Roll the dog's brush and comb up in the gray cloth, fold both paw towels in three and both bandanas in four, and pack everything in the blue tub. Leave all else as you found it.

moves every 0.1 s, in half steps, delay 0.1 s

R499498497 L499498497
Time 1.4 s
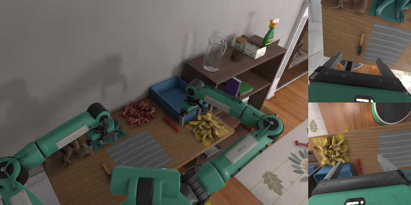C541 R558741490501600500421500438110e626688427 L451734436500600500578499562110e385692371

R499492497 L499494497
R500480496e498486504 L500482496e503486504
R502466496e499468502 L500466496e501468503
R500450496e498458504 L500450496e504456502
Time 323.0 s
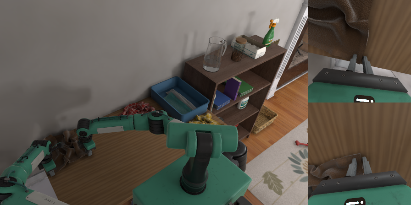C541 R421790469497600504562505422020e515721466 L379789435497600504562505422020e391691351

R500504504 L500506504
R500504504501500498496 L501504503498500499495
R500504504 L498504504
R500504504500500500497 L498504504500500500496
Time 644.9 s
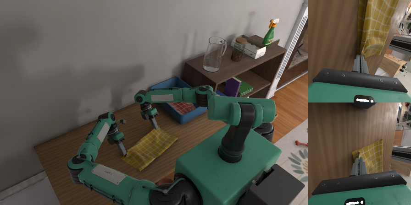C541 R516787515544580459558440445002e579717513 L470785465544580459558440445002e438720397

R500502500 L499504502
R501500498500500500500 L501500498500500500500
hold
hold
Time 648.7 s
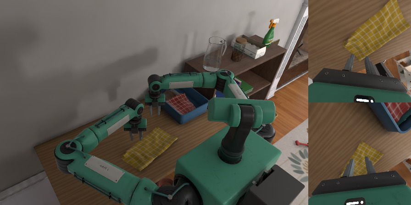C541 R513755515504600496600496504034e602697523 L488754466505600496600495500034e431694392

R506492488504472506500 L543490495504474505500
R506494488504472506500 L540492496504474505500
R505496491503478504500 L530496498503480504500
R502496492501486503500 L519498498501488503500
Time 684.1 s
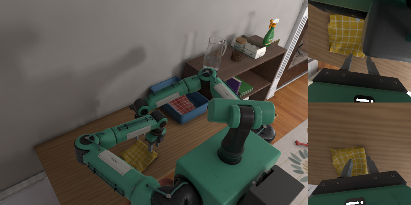C541 R492774487496600495569506572045e579691516 L510773467493600497569507572044e443705410

R504538502499502502500 L504538502498502499500e507518504
R499536497 L499538497
R499534497 L499536497
R497528496 L500528496499500497500
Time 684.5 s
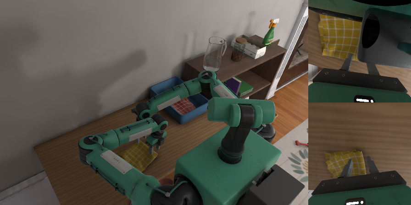C541 R493782488495600494570507571045e579696516 L511782468494600496570508571044e445709411

R499516497 L499516497
R499506497
R501500498
hold
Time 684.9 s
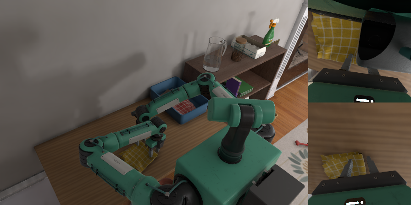C541 R493787488495600494570507571045e579699516 L511786468495600495570507571044e445712411

hold
hold
R499500497 L501502498
R498504495 L499504497
R498506495 L499506497
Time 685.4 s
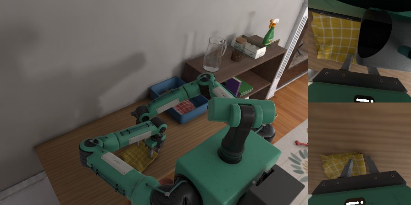C541 R493787488495600494570507571045e579699516 L511786468495600495570507571044e445713411

R499506497 L501506498
R501506498 L501506498
R502506496 L501504498
R502504496 L501504498
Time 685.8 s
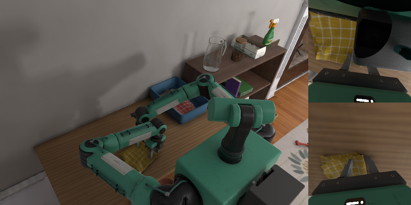C541 R493789488495600495570507571045e578700515 L511788468495600495570507571044e446713411

R501504498 L501506498
R501506498 L501506498
R499506497500500500495 L499506497500500500495
R497506496 L498506495
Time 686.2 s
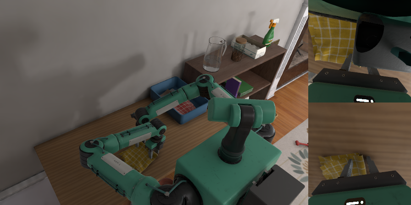C541 R493790487495600495570507571043e578701515 L511789468495600495570507571044e446714411

R496506494500500500495 L496506494499500502493
R496506494 L495506493499500502495
R495504493499500502493 L494506490499500502493
R494504490 L492506489
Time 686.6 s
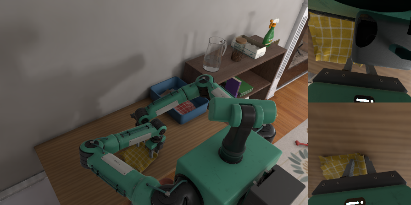C541 R492790487495600495570507571029e577701515 L510789468495600496570507571031e445714410

R494504490499500502494 L492506489497500501493
R492504489 L490506488
R495504493500500500495 L490506488499500502493
R495504493
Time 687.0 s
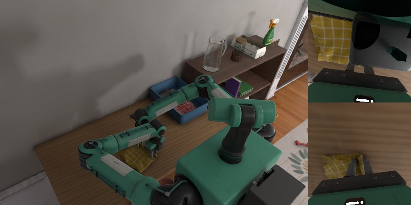C541 R491790486495600495570508571019e576701515 L509789467495600495570507571019e445714409

R496504494500500500493 L495504493500500500493
R496504495 L495506493
R496504495500500500496 L494506490498500499496
R495504493
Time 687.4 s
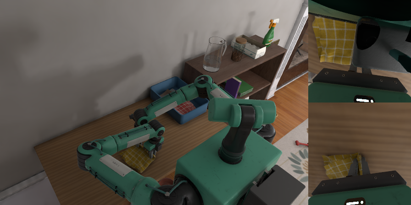C541 R490790485495600495570508571013e575701514 L508789466495600496570507571013e444714408

R494504495500500500496 L496506491500500500496
R494504495 L495504488
R494504495 L495506488500500500497
hold
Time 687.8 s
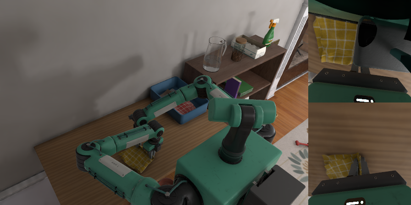C541 R489790484495600494570508571011e574702514 L507789465494600496570507571004e443714407

R498502499500500500496
R500502500500500500504
R500504500 L501506494498500499497
L501506494498500499504
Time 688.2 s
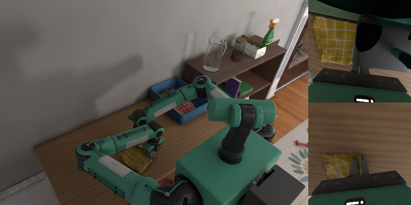C541 R489790484495600494570508571010e574702514 L507789465494600496570507571003e442714407

L501504494498500499504
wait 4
R500502500
R500500500503502499500 L500500496
R500494500 L501494494
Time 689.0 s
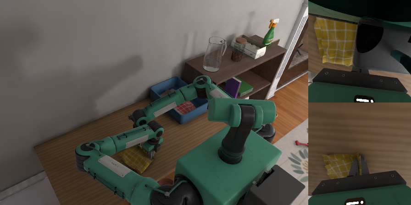C541 R489790484495600494570508571010e574702514 L507789465495600496570507571003e442714407

R498486499 L501488494499500502500
R497478496500500500504 L499480493
R496472494500500500504 L499472493502502501500
R495466493500500500504 L496464491504502502500
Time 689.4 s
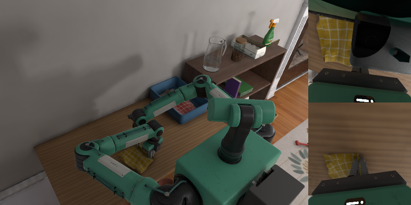C541 R489788483495600495570507571007e574700513 L506787464494600495570508571003e442713406

R491460491501500498504 L492462489503500504500
R493466492 L494468490
R494476495 L496476494
R497486496 L500488496500500500500
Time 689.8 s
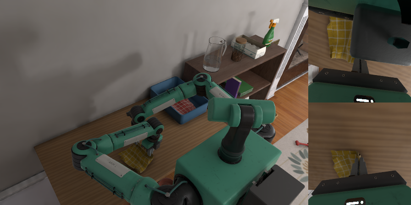C541 R487781482496600495570506571004e573697513 L505780462492600497570508571003e440709405

hold
R500498500
hold
R500498500 L502498496
R497492496 L499490493
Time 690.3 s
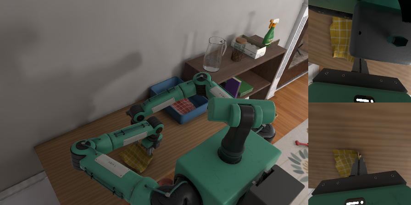C541 R487779481496600495571506571004e572696513 L505779462492600497570507571003e440708404

R496482491 L497482489503500499500
R491470486501500498500e486482493 L494472486504500500500e494496490
R489460483e480474490 L490462484504502500500e481478479
R488452485501500498500 L489454483505502498500e483464480
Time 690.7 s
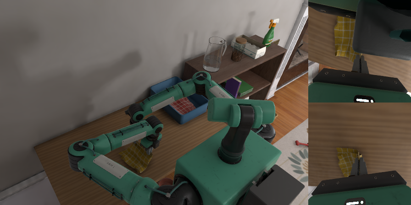C541 R485775479497600495570506571004e571694512 L503775460492600499570506571003e438707402

R490450488503498499500 L491450486505500498500e485466481
R494448490502500496500 L492450489504500500500
R494444495 L493446492
R495442497502502496500 L494444495504502500500
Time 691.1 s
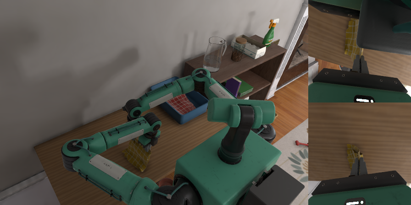C541 R484766477499600496570504571004e569689511 L501765458492600503571503571003e434700398

R496440498 L495440497505502498500
R496438500504502497500e491466491 L496440498504502500500
R498442504502502496500e491468491 L498444499504502500500
R498444513502502496500e495474493 L499446511504502500500
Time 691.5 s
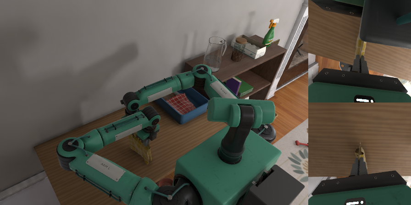C541 R482753477501600497571501570004e568682509 L500752457492599507572500570003e433694395

R499448524501504498500e502478496 L498448521503504499500
R498448539501504498500 L499448538503504499500
R500450552502504496500 L498450548504504500500
R498452560504504497500 L497454555504504500500
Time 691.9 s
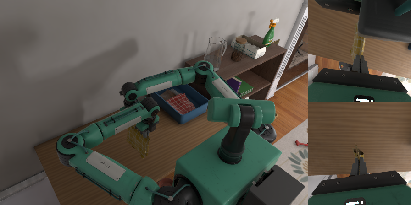C541 R481742483503600498573499568004e568676509 L499741463493599510573498568003e433688396

R498458562503504499500 L497458559504504500500
R498466560501504498500 L496468556504504500500
R498472560502506496500e496492495 L496472556504504500500
R498476560504506497500e492490494 L496476556503504499500
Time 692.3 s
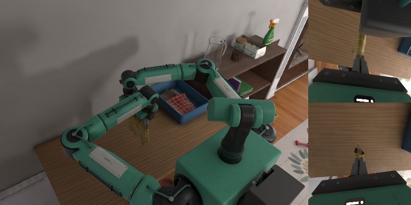C541 R481734496505600498575497566004e570674509 L497733476494599513575496566003e437685401

R498478560504504497500 L496478556504506497500
R498480560504504497500 L498482557504506497500
R498482562504504497500 L496484561504504497500e524492528
R497486566503504499500 L497486563504504497500e528494533
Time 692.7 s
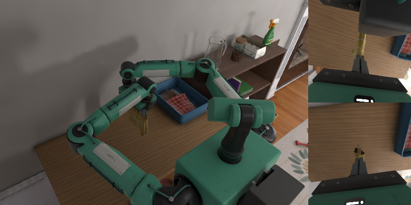C541 R480730509508600500577494563004e569672508 L496729488496599515578494563003e441684406

R498490564503504499500 L498488562504506497500
R499494549504504497500 L498494548
R500496531 L498498530503502499500
R500496513 L499500511
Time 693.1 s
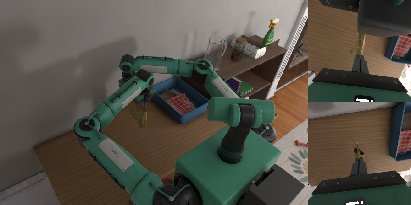C541 R479728521509600501579492561004e567673507 L494727500498599516579492561003e446683412

L500500500
hold
R501498498
hold
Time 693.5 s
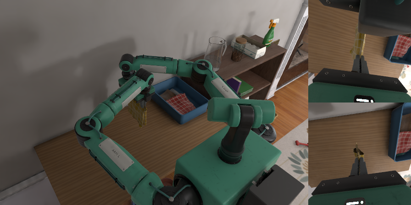C541 R479728522510600501579492561004e566673506 L494727501498599517579491560003e447683413

hold
hold
hold
hold
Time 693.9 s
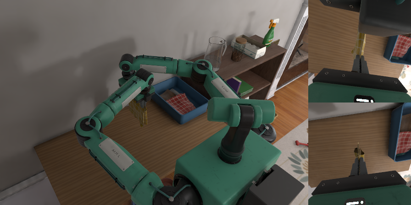C541 R479728523510600501579492561004e566673506 L494727501498599517579491560003e447683413

hold
hold
hold
hold
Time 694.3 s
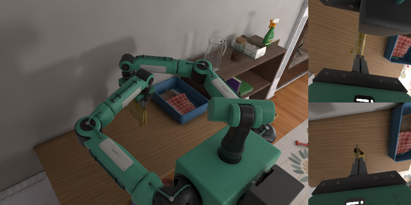C541 R479728523510600501579492561004e566673506 L494727501498599517579491560003e447683413

hold
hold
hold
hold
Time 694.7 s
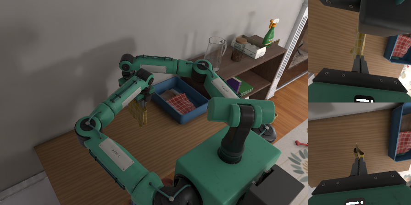C541 R479728523510600501579492561004e566673506 L494727501498599517579491560003e447683413

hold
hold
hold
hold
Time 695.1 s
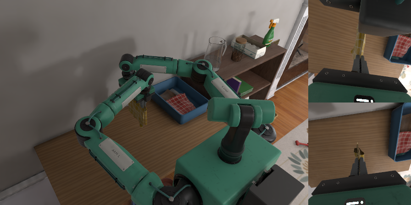C541 R479728523510600501579492561004e566673506 L494727501498599517579491560003e447683413

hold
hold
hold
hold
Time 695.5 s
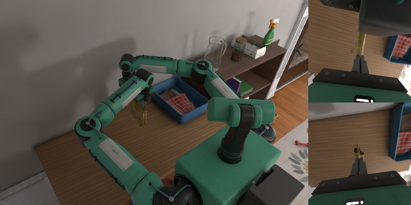C541 R479728523510600501579492561004e566673506 L494727501498599517579491560003e447683413

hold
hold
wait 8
B500494500
B499481500
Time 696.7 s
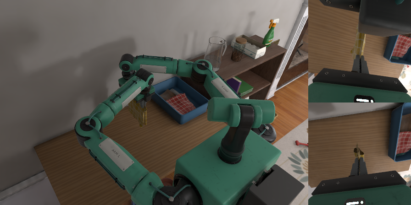C541 R479728523510600501579492561004e566673506 L494727501498599517579491560003e447683413

B498466500
B498454500
B498445499
B497440499
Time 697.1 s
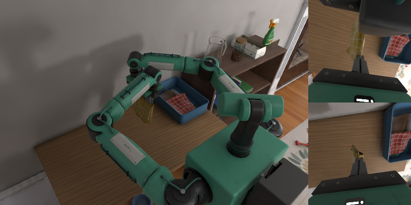C541 R492728532510600501579491561004e577673514 L507727510498598517579491560003e457683420

B497439499
B497442499
B498448499
B498457499
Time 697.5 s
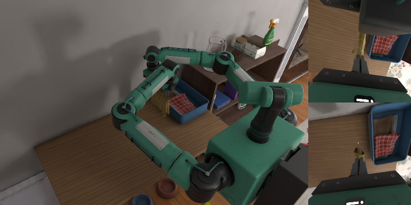C541 R513728547509600501579492561004e597673529 L528727525498599517580491560003e477683435

B499470500
B499485500
hold
hold
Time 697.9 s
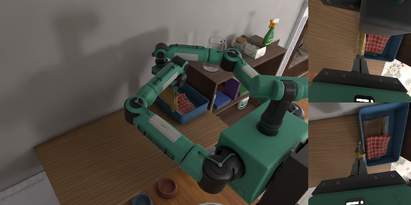C541 R522728554509600501579492560004e608673536 L537727532498599517580492560003e488683443

hold
hold
hold
hold
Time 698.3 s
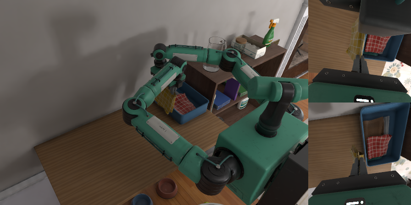C541 R521728553510600501579491561004e608673536 L536727531498599517580491560003e488683443

hold
hold
hold
hold
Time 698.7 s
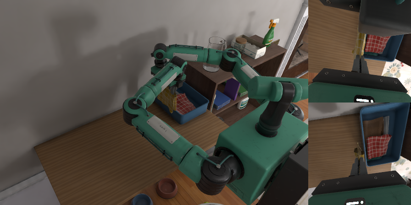C541 R521728553510600501579492561004e608673536 L536727531498599517580491560003e488683443

L501498498
hold
R502498496
hold
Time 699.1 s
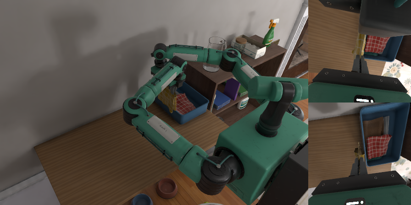C541 R521728553509600501579492561004e608673536 L536727531498599517580491560003e488683443

hold
hold
R512498508 L512498508
R523498521501500498500 L524498519503500499500
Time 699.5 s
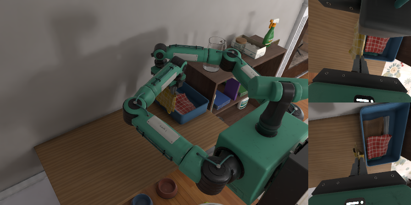C541 R521728553509600501579492561004e608673536 L536727531498599517580491560003e488683443

R540498536502500496500 L540498536
R550498546504502497500 L550498546504500497500
R555498551504502497500e530496516 L555498551505500496500
R554498548503500495500 L553498550506500496500
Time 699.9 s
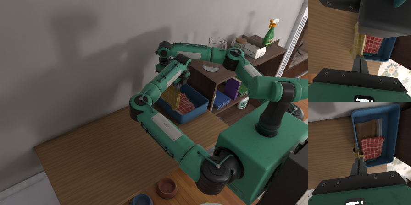C541 R530728561511599503579489560004e614674540 L544727540500598518579489560003e495683450

R550496543503500495500 L551498544505500498500
R551498542505500496500 L551498542505500498500e551502535
R551498540505500496500 L553498541506500496500e551500533
R553498541505500494500 L554498539506500496500e550504530
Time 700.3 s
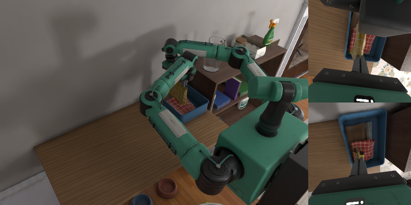C541 R540728571514599505579486560004e621673543 L555727550502598522579486560003e505684458

R554500539504502493500 L556500540507500495500e553508532
R554502539504502493500 L556502540507500495500e554512530
R554504539505500494500 L555504537507500495500e553512527
R549504536505500494500 L551506535507500495500e551510524
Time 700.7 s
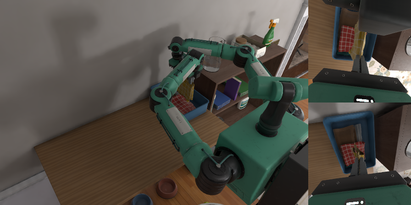C541 R551729580519598507579481559004e629672546 L565728558504597525578481559003e516685464

R543508531505500494500 L545508530507500495500
R535510525504500493500 L537508524507500495500
R527514518504500493500 L528514516507500495500
R519518512505500496500 L520518513505500496500
